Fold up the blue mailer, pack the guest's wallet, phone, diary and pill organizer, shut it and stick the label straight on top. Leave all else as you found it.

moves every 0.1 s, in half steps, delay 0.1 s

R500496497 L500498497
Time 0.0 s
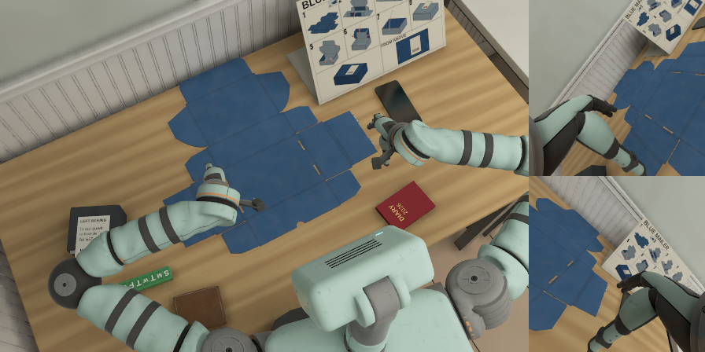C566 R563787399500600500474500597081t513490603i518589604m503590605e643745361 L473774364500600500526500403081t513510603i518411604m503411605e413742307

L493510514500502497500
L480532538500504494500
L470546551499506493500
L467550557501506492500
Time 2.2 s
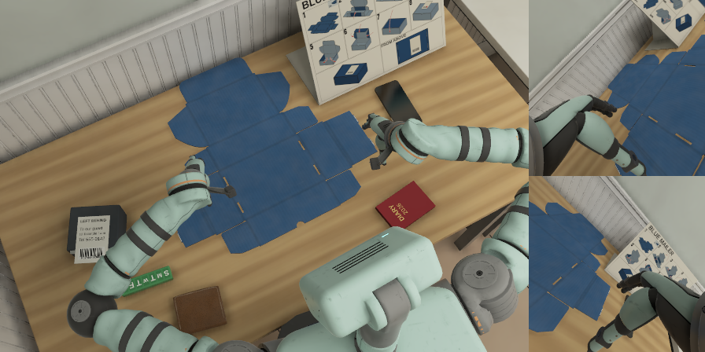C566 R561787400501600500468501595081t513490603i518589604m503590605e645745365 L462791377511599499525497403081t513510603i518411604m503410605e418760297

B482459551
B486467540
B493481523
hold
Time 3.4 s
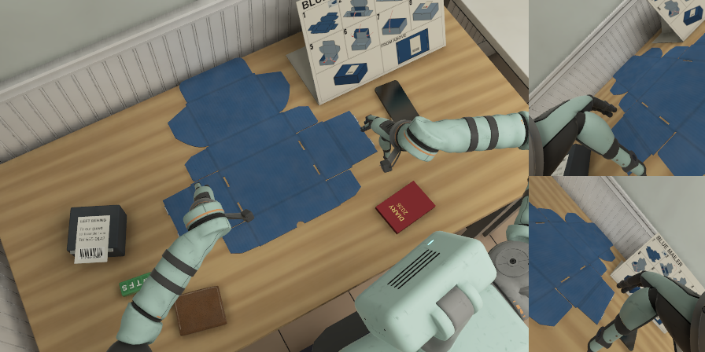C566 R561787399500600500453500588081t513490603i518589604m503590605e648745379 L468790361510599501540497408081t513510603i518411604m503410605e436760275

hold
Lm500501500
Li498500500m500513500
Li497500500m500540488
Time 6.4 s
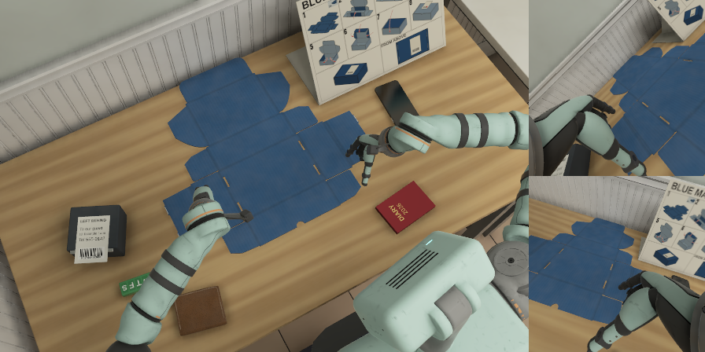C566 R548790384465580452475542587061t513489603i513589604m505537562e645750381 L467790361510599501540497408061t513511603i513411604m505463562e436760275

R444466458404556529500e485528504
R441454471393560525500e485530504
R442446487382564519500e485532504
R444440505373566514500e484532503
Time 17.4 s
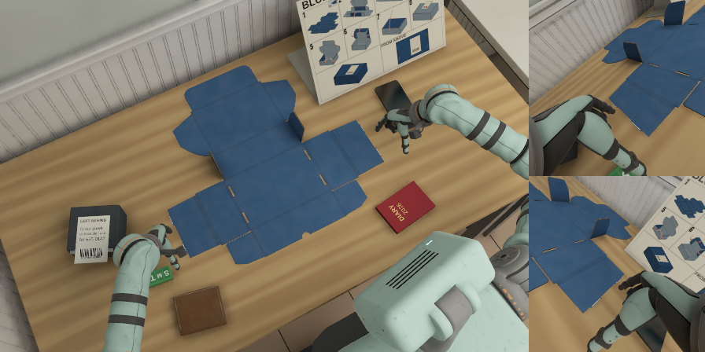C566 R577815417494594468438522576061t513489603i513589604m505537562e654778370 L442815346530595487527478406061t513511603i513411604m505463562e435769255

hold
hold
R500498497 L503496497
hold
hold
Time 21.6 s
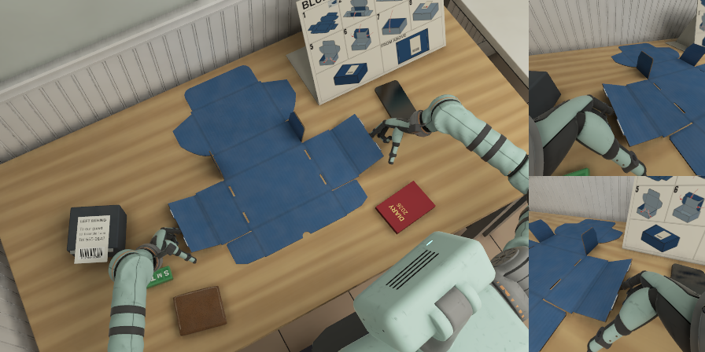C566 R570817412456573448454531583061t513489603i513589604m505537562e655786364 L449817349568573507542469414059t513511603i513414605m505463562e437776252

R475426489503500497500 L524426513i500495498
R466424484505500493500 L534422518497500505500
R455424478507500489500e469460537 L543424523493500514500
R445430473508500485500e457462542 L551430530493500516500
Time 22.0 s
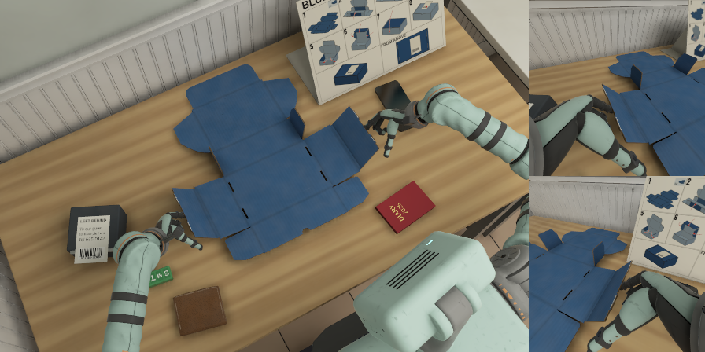C566 R563802409459576450455531584061t513489603i512589604m505537562e654778370 L455802353565576505543469415062t513511603i512409603m505463562e435768255

R440438470507500484500e445462544 L558438535492502515500i501501501
R444450471507500486500i501500500 L557452530493502514500
R452464475507498489500 L549464524495500512500i502502501
R476480484i502500500 L527480511
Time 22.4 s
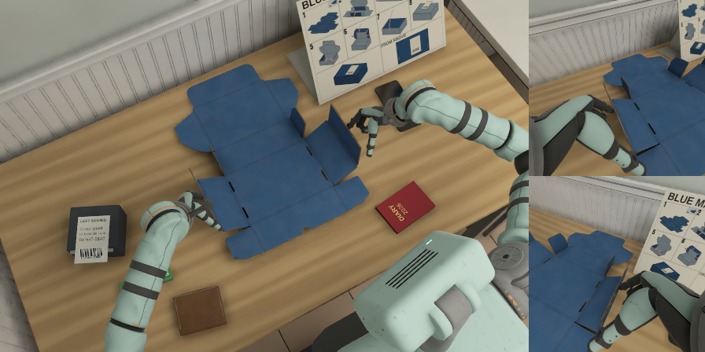C566 R551790404468583455459531586061t513489603i512589604m505537562e644769378 L467791360555583500547469417062t513511603i512409603m505463562e434760267

R507496499500500503500 L495498494502500499500i502502501
R536514514496500508500 L469512479504502492500e497522469
R556526526495500512500i501503499 L449524467507502486500
R566532528493500514500 L439534462508500485500
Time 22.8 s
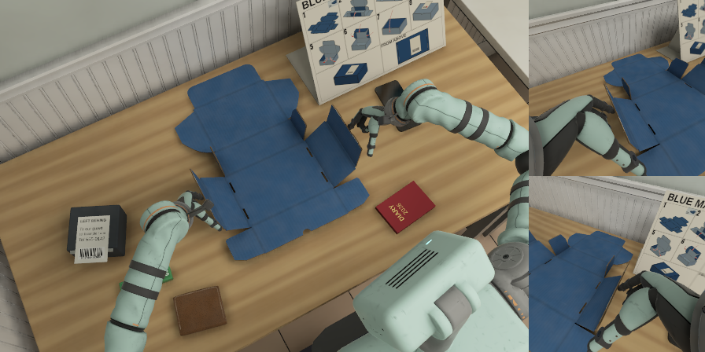C566 R554792405466582454458531586059t513489603i513586605m505537562e644769378 L464791358557582501545469417061t513511603i514411604m505463562e434760267

R567536530492500515500i500504498 L435538461508500488500i500501500
R566530520501490507500i500504498 L445530457507508499500
R565514503519476494500i499503499 L462514449506522519500i499500500
R558506469529470481500i499502499e539490475 L494504434502530533500i499499500
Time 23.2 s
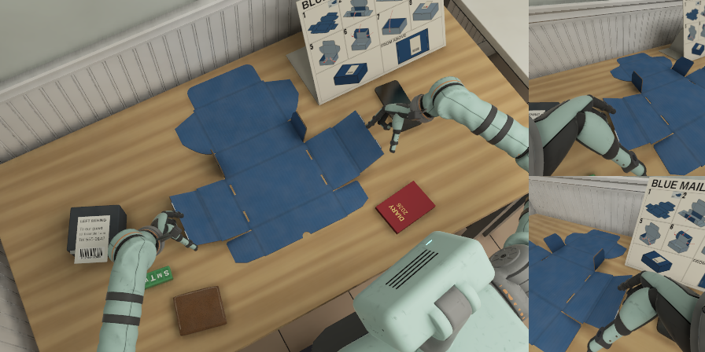C566 R569799410463579452451528583060t513489603i514587605m505537562e655773371 L451799350560580503540472413060t513511603i514412604m505463562e434764255

R549504425529472475500e545480470 L534504416497530537500
R533512396526474475500 L565512413493526535500
R515526388522476476500 L584526423492524531500
R486548407514478483500 L584548457495522522500
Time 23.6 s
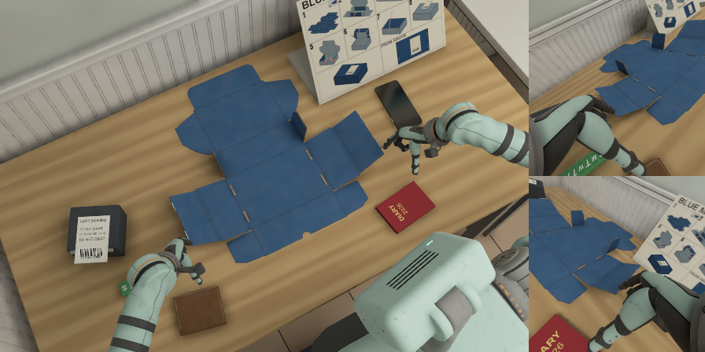C566 R578802394487593466439520577061t513489603i513589604m505537562e666769363 L459802332536593490527480406061t513511603i513411604m505463562e434756242

R451572439506482492500 L579570507499518511500
R444562468502488499500e454572513 L557564527500512503500
R470528486 L525530518
L508502501
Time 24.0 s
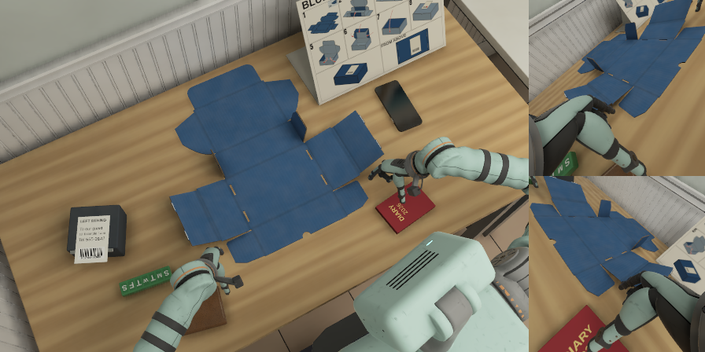C566 R570815382496595469431520570061t513489603i513589604m505537562e661778364 L473815332527595486518480404061t513511603i513411604m505463562e435766247

hold
hold
hold
L498500501
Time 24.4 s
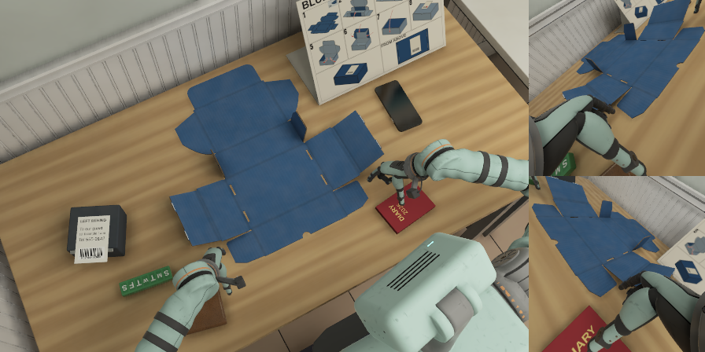C566 R570815382496595470431519570061t513489603i513589604m505537562e661779364 L474815332527595486518481403061t513511603i513411604m505463562e435767247

R500500503 L497500503
R500500503 L497500500
hold
R502496499
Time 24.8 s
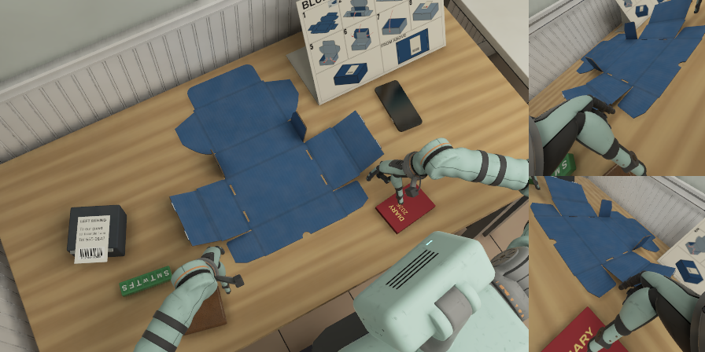C566 R570815382496595469431520570061t513489603i513589604m505537562e660780364 L473816332527595486518481403061t513511603i513411604m505463562e435767247

hold
hold
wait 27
R502514496 L503514500
R502532493502502499500 L507530502500502500500
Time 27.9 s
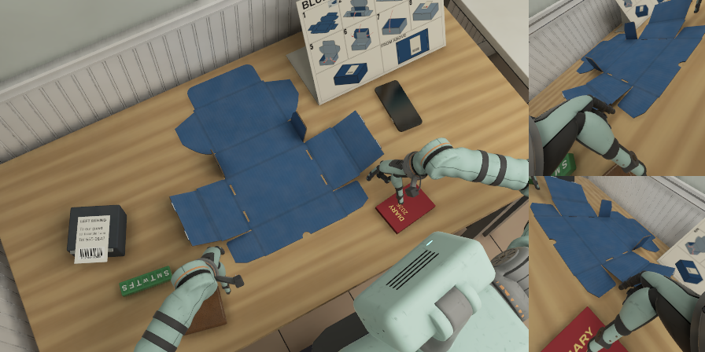C566 R570816382496595469431519570061t513489603i513589604m505537562e660780364 L473816332527595486518481403061t513511603i513411604m505463562e435767247

R502538490 L508536504
R501536489 L508534504500502500500e509536508
R495522491501502502500 L510522502e509530508
R491508492 L511508504
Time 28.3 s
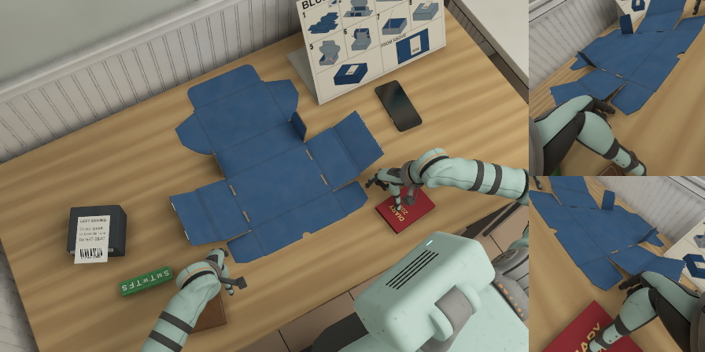C566 R570824381496595470432520571061t513489603i513589604m505537562e660785361 L475824333527595485516480403061t513511603i513411604m505463562e436774249

R487502490500500500500 L515500506
R484500490 L516500507
R488500492i502499501 L514500507
R492500494 L511500504
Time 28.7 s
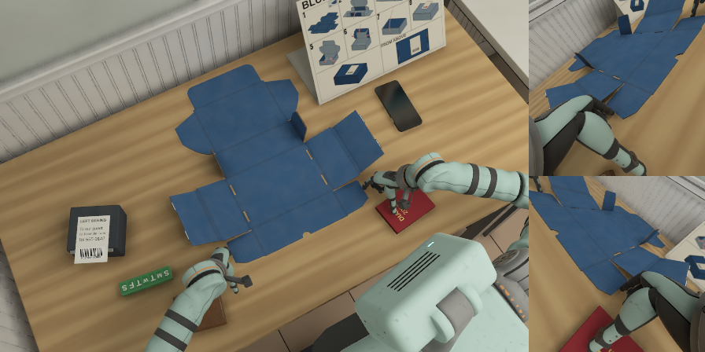C566 R567825380495596471433518572060t513489603i509588603m505537562e658787361 L477824335527595486517481403060t513511603i509413604m505463562e437777251

R495496494i506501500 L508496501i505497500
R495492494 L508490501499504498500
R494486492i507503500 L508486501i506496499
R494480492i508505499 L510482499i507496499
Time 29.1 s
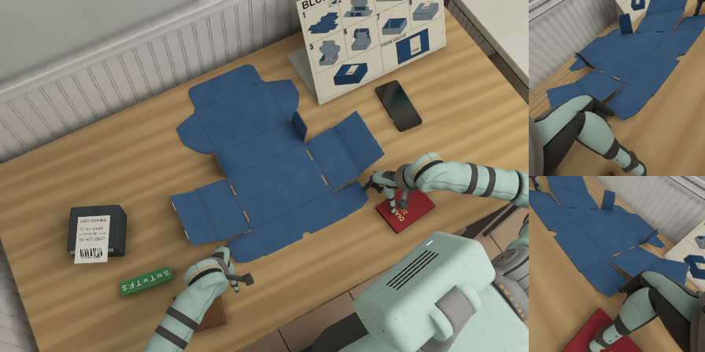C566 R567824380496596471434519573059t513489603i509584605m505537562e658787362 L477824335526595485518480404060t513511603i509414604m505463562e437776252

R492478491i509507499 L513478500i507495499
R491476489 L514476501i508494499
R487472488i510507498 L518470506i509493499
R481468487498492501500i511507498 L522466508502508499500
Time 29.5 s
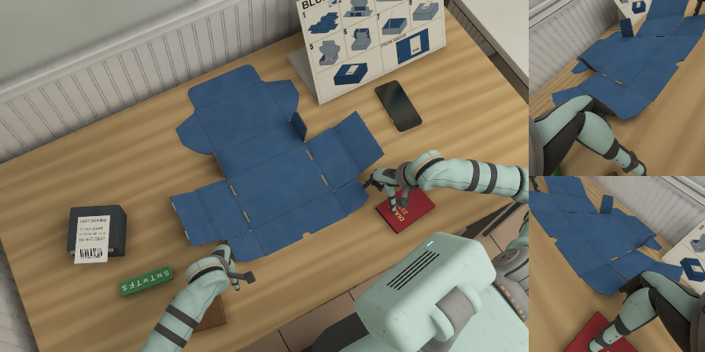C566 R566819379496596471434519573059t513489603i509586604m505537562e657784364 L478819335526596485518480404059t513511603i509414604m505463562e436774252

R478466487500482503500i512507498e480498517 L523466509504518499500i510493498
R475468489501470504500i513508498 L522468513504530499500i511493498
R473472489504464505500i514508498 L524474516504536499500i512493498
R468480487503464503500i515508498 L527480519504536499500i513493498
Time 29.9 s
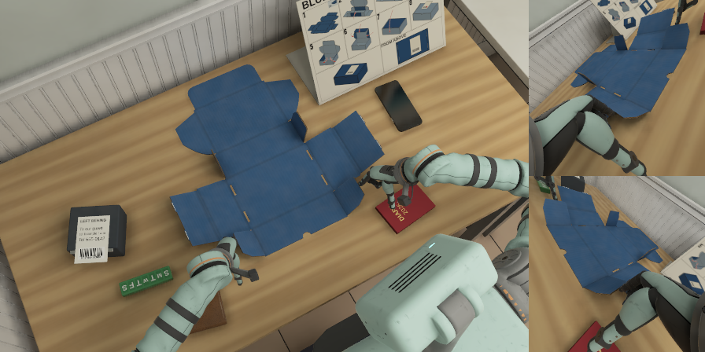C566 R563811378497597474426515565060t513489603i511587604m505537562e654782367 L481811337522597486506485401060t513511603i510413604m505463562e435771256

R467490489501466502500 L527490519503534500500i511493498
R468498490503468500500 L525498518501530502500i508496498
R475506492503470500500i501498501 L523506515503530503500i502499499
R481512493503472500500i497497502 L520514512503528503500i499501500
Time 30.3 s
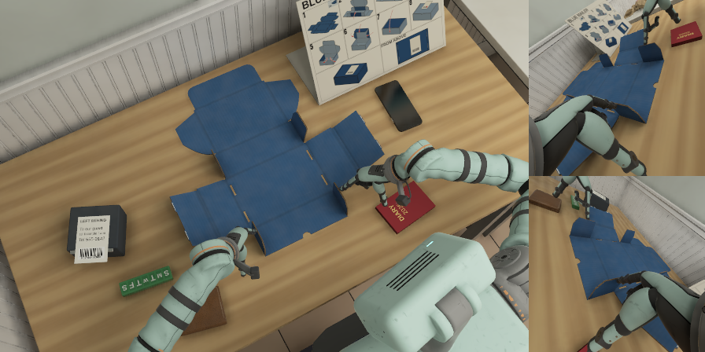C566 R556809376500598478412511546064t513489603i525596601m505537562e649783371 L486809342518597486484489402064t513511603i523406602m505463562e436772261

R474520485503482500500i495494503 L529522512500516503500i496503501
R462526477i494493503 L540530516498506501500i495504502
R459528477i495495502e455536499 L542528519i495501500
R461532478i496496501e457538492 L541530518
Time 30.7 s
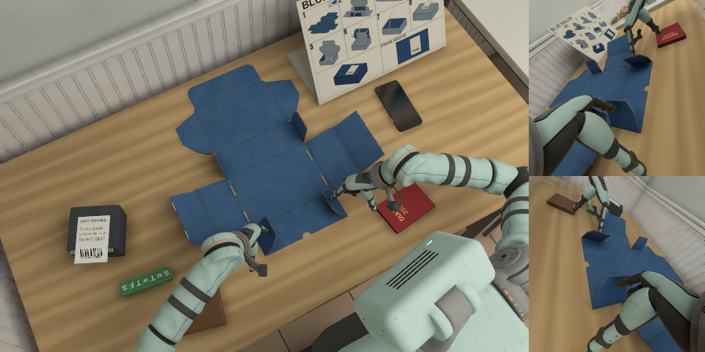C566 R549814373502598479408510537062t513489603i519591604m505537562e642787371 L493814345515598485473490404061t513511603i519411604m505463562e439778268

R468540480i496498501 L534538516i497499499
R476542484i497499500 L526542509i497499499e524542513
R487526490 L515526503i498499500
R499500498i498501499 L503502500i498500500
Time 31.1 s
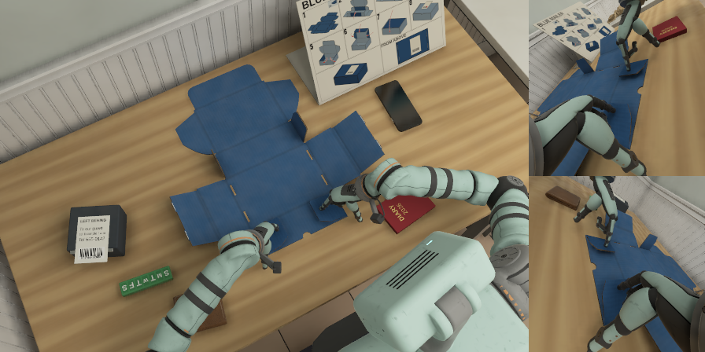C566 R542823370502598479408510537060t513489603i514586605m505537562e635795369 L500823348515598485473490404061t513511603i514410603m505463562e443786273

R516468507 L485468492
R534442516i498503499 L467440483i498500500
R552444524i499504498 L451444473
R561454529500498500500e554460499 L442454468500502500500
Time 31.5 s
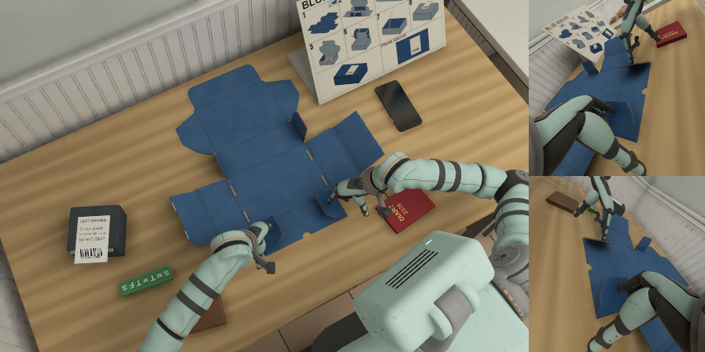C566 R547815372502598480408509537059t513489603i513586605m505537562e638791371 L495815346515598486473490404061t513511603i512410603m505463562e441782271

R553446526501490502500e544458502 L447444474501510502500i501501500
R535434520504482502500e526454509 L463434490505518503500
R506448508515476508500e505482506 L491444542509526508500i501500500
R483472496526472515500e492514496 L516462594516532513500
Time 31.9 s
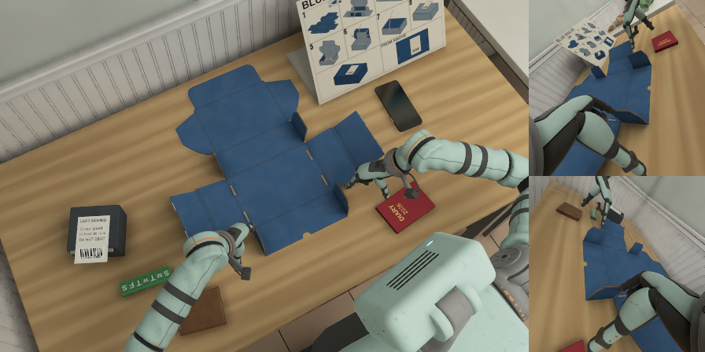C566 R557803378501599484404506528059t513489603i512586605m505537562e648781372 L485803344512599488464493407061t513511603i513412604m505463562e436771263

R477486491527470516500e485530494 L530478616517536514500
R475486489527466516500 L537486615517540514500
R480492488522462510500 L545504603510544512500
R482498489518460503500 L552520592504548507500
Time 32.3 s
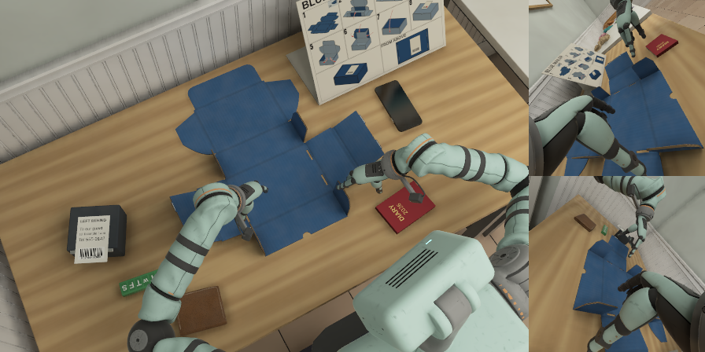C566 R551800377491600503400491503059t513489603i512586605m505537562e646786371 L491800369500600497439498421061t513511603i513411604m505463562e443773286

R487502490516458497500 L554534585500550506500
R488504492513458494500 L552546579500550506500
R489504493515458493500 L540570560500538506500
R489504493513460494500e468500512 L528590536501524504500
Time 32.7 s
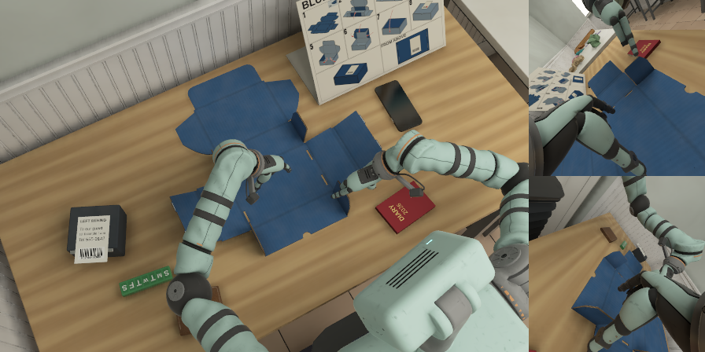C566 R548802375492599512405496470059t513489603i512586605m505537562e641786373 L502809388495600496414494449061t513511603i513411604m505463562e459775309

R492500494507476496500e477504507 L514560514501512502500
R496496495503492497500 L504518502
hold
R500498497 L502498496
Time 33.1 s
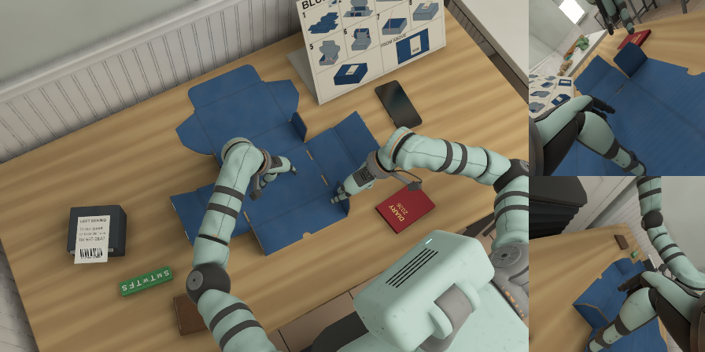C566 R547802375492598516411500455059t513489603i512586605m505537562e637786375 L504819391494600496411493456061t513511603i513411604m505463562e468779314

hold
hold
hold
R500496494 L500496494
hold
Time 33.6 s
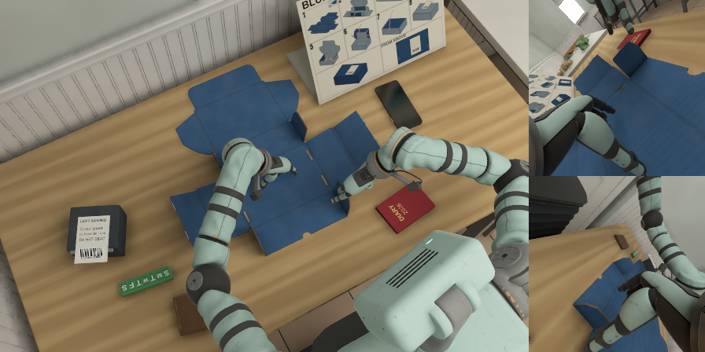C566 R547802375492598516410500455059t513489603i512586605m505537562e637786375 L505820391494600497411493456061t513511603i513411604m505463562e468779314

hold
hold
Rt500503501i500497501 Lt500498501i500506502
Rt500508501i500491500 Lt500495501
Rt500511501i500488500
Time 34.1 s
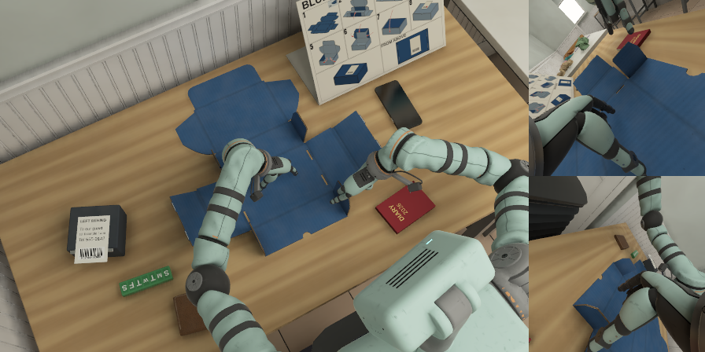C566 R547802375492598516410500456059t513490603i512585605m505537562e637785375 L505820391494600497411493456060t513510603i513412604m505463562e468779314

Rt500512500 Li500505501
Rt500511500i501491500 Lt500487503i500514502m500500498
Rt500512500i500488500 Lt500498501i499500500m500500501
Rt500513500i500488500 Lt500491502i500509501m500500499
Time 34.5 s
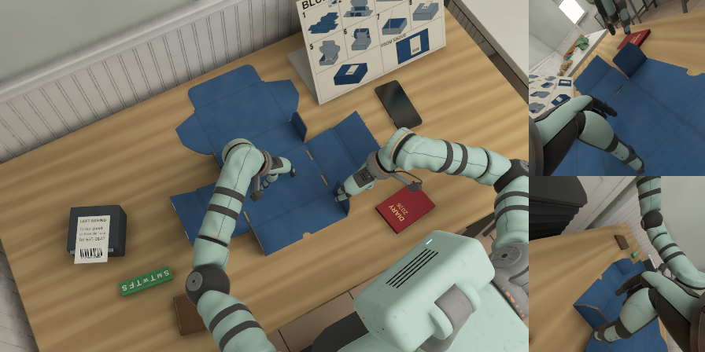C566 R547802375492598516410500456039t513503604i513572605m505537562e637785375 L505820391494600497411493456050t513504605i513421606m505463562e468779314

Rt500511500i500495500 Lt500505498i500493498m500500501
Rt500506500i500497500 Lt500498500i500502500
Rt500505499i501490498m500500499 Lt500489501i500510501m500500498
Rt500499500i500497500m500500501 Lt500504499i500495499m500500501
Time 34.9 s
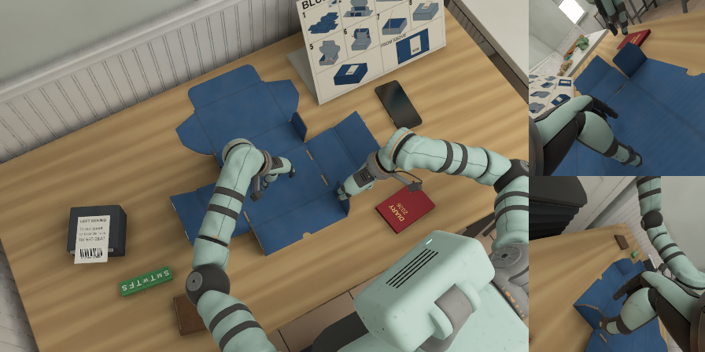C566 R547802375492598516410500456021t513516605i513563605m505537562e637785375 L505820391494600497411493456046t513501606i513422606m505463562e468779314

Rt500501500m500500501 Lm500500501
Rt501513498i501490498m500500499
Rt500501500i500501500m500500499
R499500498t500506499i500495499 L500498497
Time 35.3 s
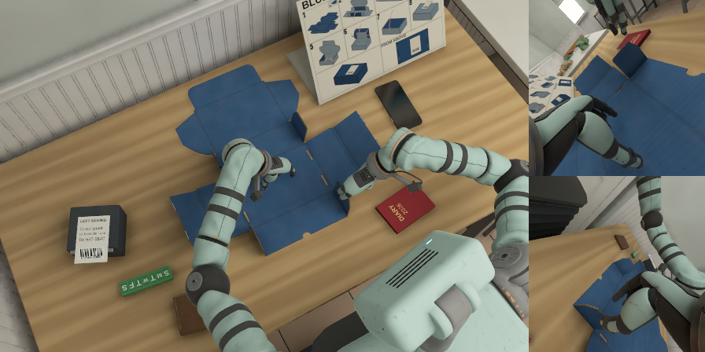C566 R547802375492598516410500456015t513519604i513557605m505537562e637785375 L505820391494600497411493456050t513503605i513418606m505463563e468779314

R499512498t499496501i499506501m500500501 L500508497
R500526497 L499518498
R500532497 L500520500
R500534500 L502520499
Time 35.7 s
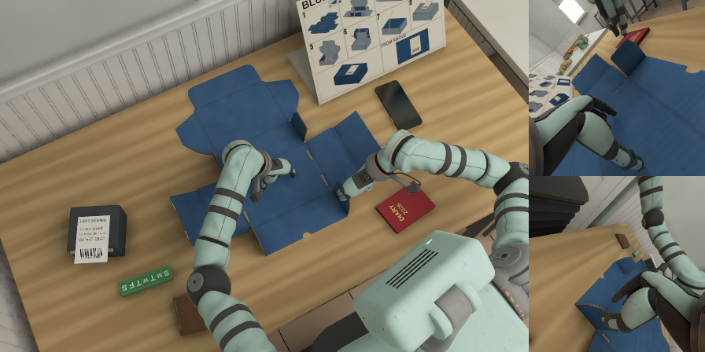C566 R547806375492598516410500456013t513521604i513557605m505537562e637788374 L505822391494600497411493456052t513504605i513417605m505463563e469780314

R499534498i500501500 L500520497
R500530497 L500518497
R500516500 L499518496
R500506500
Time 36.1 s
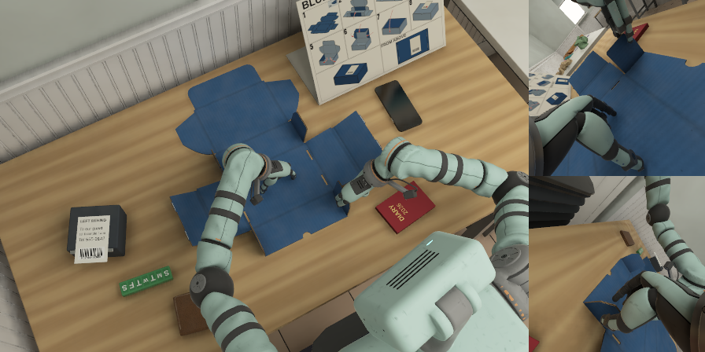C566 R547813374492598516410500455015t513520605i513559605m505537562e638792370 L505825391495600498411495455052t513505605i512417605m505463563e470782313

R498500501 L500516500
hold
Li501501501
hold
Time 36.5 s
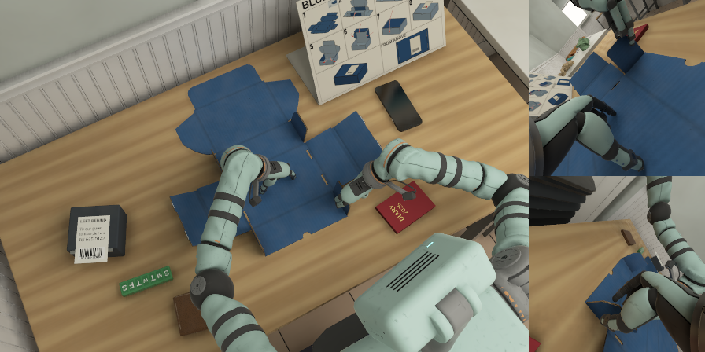C566 R546814374492598516410500456016t513520605i513559605m505537562e638793370 L505825391497600498411496456052t513505605i512416605m505463563e470783313

R501496502
R503496503 Li501501500
hold
hold
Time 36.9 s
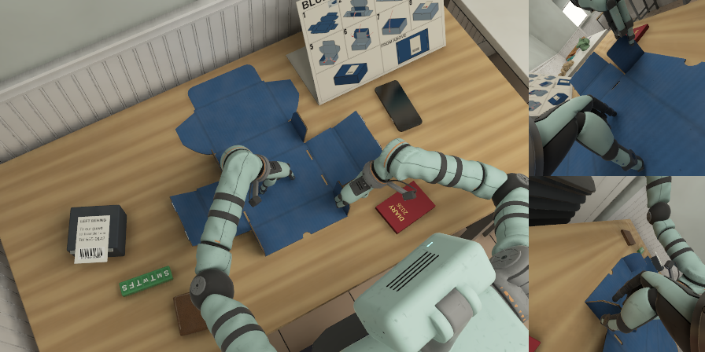C566 R547814375492598516410500456016t513520605i513559605m505537562e638793370 L505825391497600498411497455052t513505605i512417606m505463563e470783313

hold
hold
Rt500506500i500496500
Li501501500
Ri500496500
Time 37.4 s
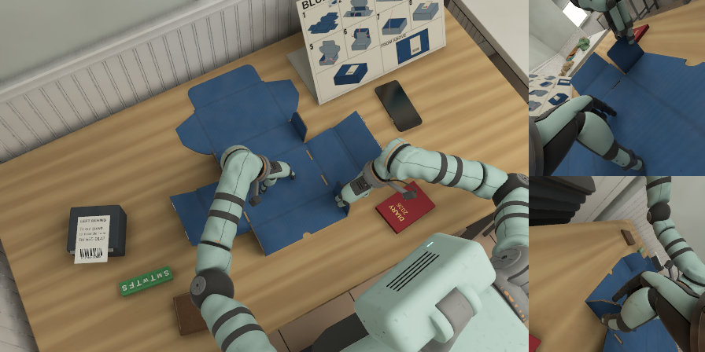C566 R547814375492598516410500456013t513522605i513557605m505537562e638793370 L505825391497600498411497455052t513505605i513417605m505463563e470783313

Rt500505500i500496500
Rt500505500i500496500
Rt500505500i500496500
Rt500505500i500495500
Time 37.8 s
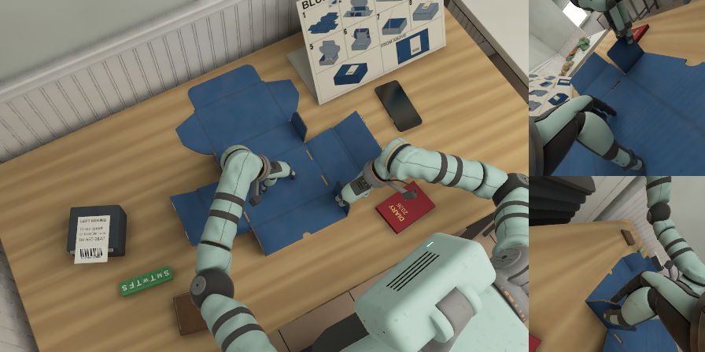C566 R547814375492598516410500456004t513528605i513553605m505537562e638793370 L505825391497600498411497455052t513505605i513417605m505463563e470783313

Rt500505500i500495500
Rt500505500i501495500
Rt500505500i501495500
Rt500504500i501495500
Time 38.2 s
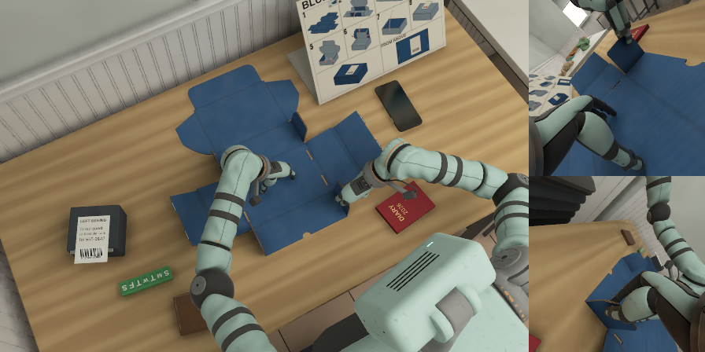C566 R547814375492598516410500456000t513533605i513548606m505537562e638793370 L505825391497600498411497455052t513505605i513417605m505463563e470783313

Rt500503499i500497499
Rt501508497i501493497m500500498
Rt501513494i502488494m500500497
Rt501514494i502487494 Li502501501
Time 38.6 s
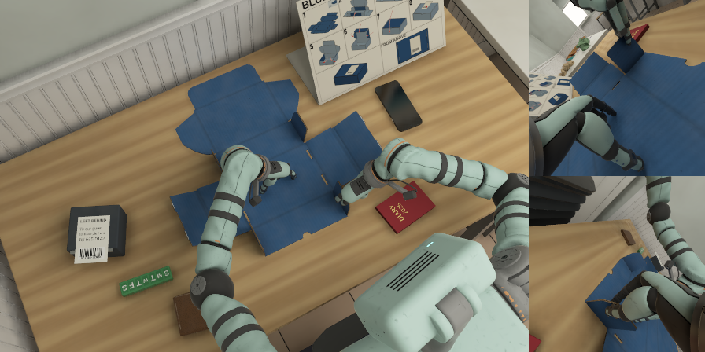C566 R547814375492598516410500456000t513535605i514546605m505537562e638793370 L505825391497600498411497455052t513505605i513417605m505463563e470783313

Rt501514494m500500497
Rm500500497
Li501501501
R496492508496500498500m500500497
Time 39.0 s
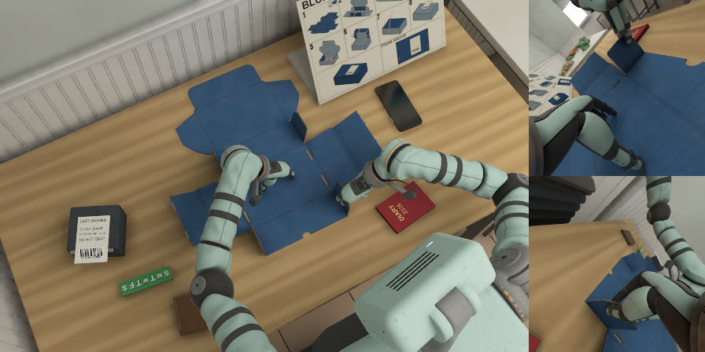C566 R547814375492598516410500456000t513535604i514546605m505537558e638793370 L505825391497600498411497455052t513505605i513417606m505463563e470783313

R488480523490500495500e477486517
R484474534488500495500
R481476540486500493500m500500498
R478480542486500493500
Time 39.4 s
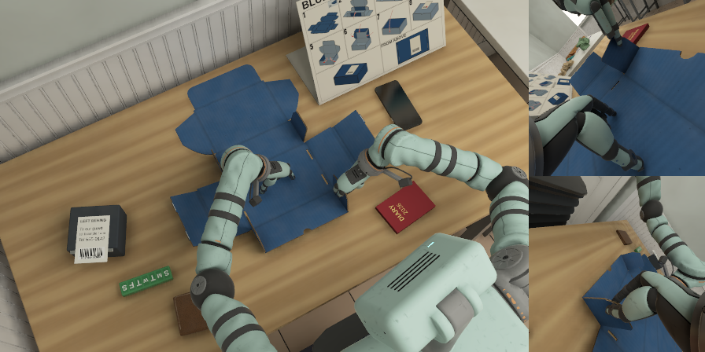C566 R544811380496600508410500455000t513535604i514546605m505537556e634790373 L505826391497600498411496455052t513505605i512416605m505463563e470783313

R477484543486500493500
R478492545486502493500m500501498
R478500545488502495500 Li503503500
R478508545488500495500
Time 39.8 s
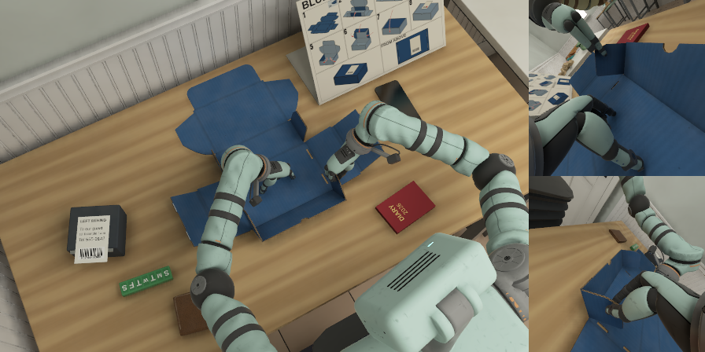C566 R540808389501600497410500456000t514535604i514545605m505538553e625784378 L505826391496600498411496455052t513505605i512416605m505463563e470783313

R479514544486500493500
R480520541489500493500 Li503504500
R481526537490500495500
R488524526493502495500 Li503505501
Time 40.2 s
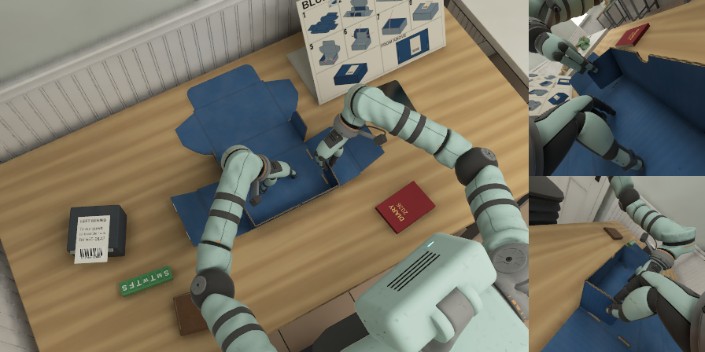C566 R536811397506599488411500455000t514535604i514545605m505538553e615781381 L505826391497600498411496455053t513505605i512415604m505463563e470783313

R493512511 Li503505502
Li503506503
hold
hold
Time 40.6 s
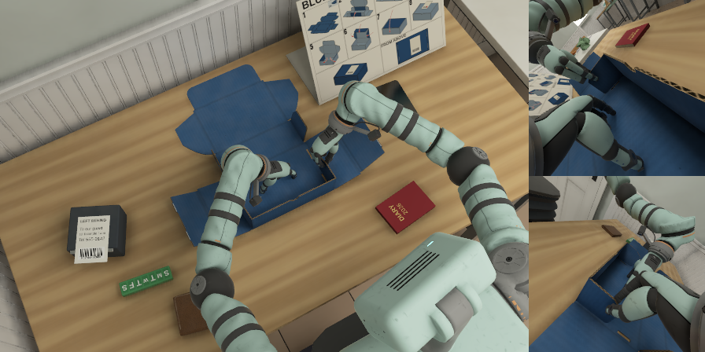C566 R534814400508598484410500456000t513535604i514545605m505538553e610781381 L505826391497600498411496455053t513505605i512416605m505463563e470783313

Rt500507498i501493498 Li503506502
Rt501500500i500499500 Li503507502
Rt500499500i500501500
Rt500499500i500502500
Rt500498500i500502500
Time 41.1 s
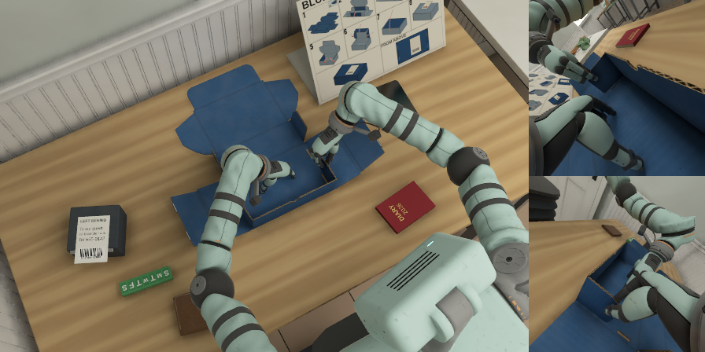C566 R534814400508599485410500456000t514533605i514547605m505538553e611781381 L505825391497600499411496455052t513505605i512416605m505463563e470783313

Rt500498500i500503500 Li503507502
Rt499490500i499509500m500498503
Rt499487500i499511500m500499503
Rm500499506
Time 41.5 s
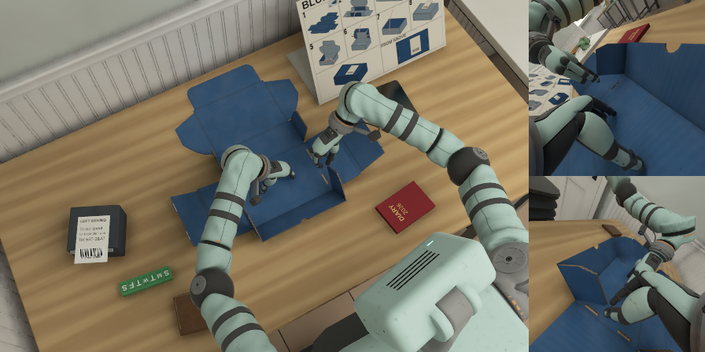C566 R534814400508599485410500456004t513528605i513552605m506537554e611781381 L505825391497600499411497455052t513505605i513416605m505463563e470783313

Li503507501
hold
Rm500500502 Li503508501
Rm500500502
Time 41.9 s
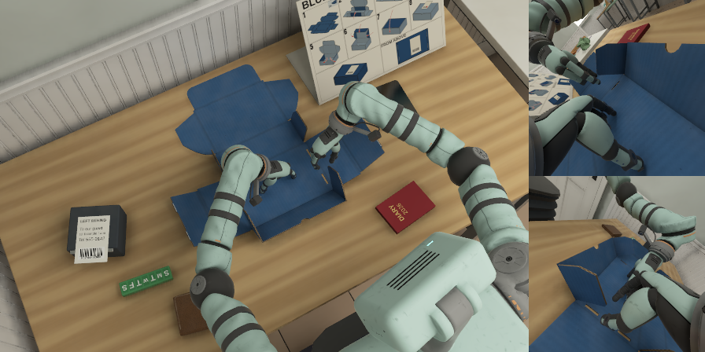C566 R534814400508599485410500456016t513520605i513559605m506536559e611781381 L505825391497600499411497455052t513505605i513416605m505463563e470783313

hold
R500472500m500500502 Li503508502
R501424502m500500502
R491410518510498505500
R475434545524498513500
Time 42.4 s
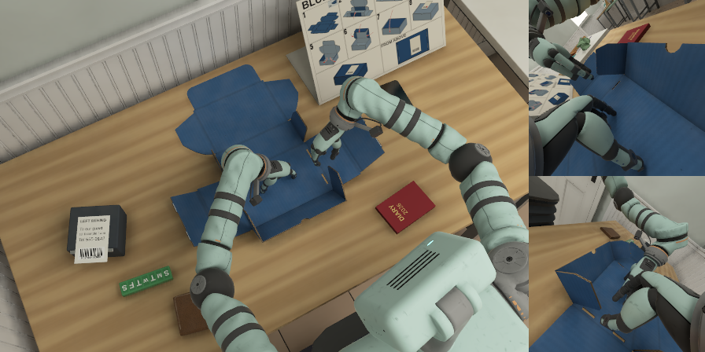C566 R534806400508599485410500456016t513519605i513559605m506536561e611777383 L505825391497600499411497455052t513505605i513417605m505463563e470783313

R465464567534500518500
R460488576541500520500
R458502580544500521500 Li503509502
R458508583545500522500
